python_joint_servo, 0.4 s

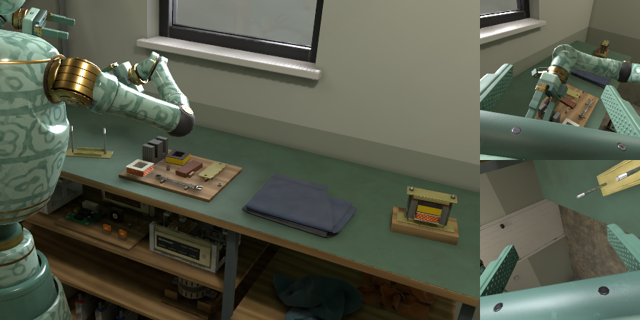R joints 57 42 -44 101 -98 84 21, 480 -93 255, -2 84 -54, -5 -54 -84, 110. L joints 113 50 -87 136 61 -27 -126, 400 -11 471, 38 -91 -18, -92 -35 -15, 110. Torso joints 341. Base. Camera -1065 -927 815, 89 20 -42, 25 -97 7
right.servo_j([0.996, 0.730, -0.765, 1.766, -1.713, 1.462, 0.370])
right.gripper.move(0.110)
left.servo_j([1.970, 0.876, -1.518, 2.371, 1.060, -0.468, -2.205])
left.gripper.move(0.110)
torso.move(0.341)
base.move(0.000, 0.000, 0.000)

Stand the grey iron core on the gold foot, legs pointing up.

right.servo_j([1.338, 0.755, -1.180, 1.691, -1.838, 1.585, 0.402])
left.servo_j([1.969, 0.876, -1.519, 2.370, 1.059, -0.466, -2.207])
